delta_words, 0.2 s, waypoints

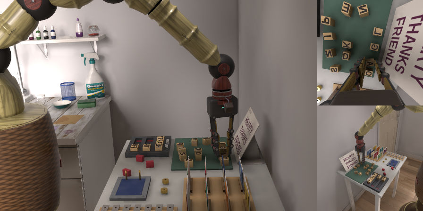R 185 504 1239, 0 100 0, 99 0 16, 30. Base. Camera 550, -2 27 96, 100 6 0

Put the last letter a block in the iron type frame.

R down 5 tipaway 0 B500500500
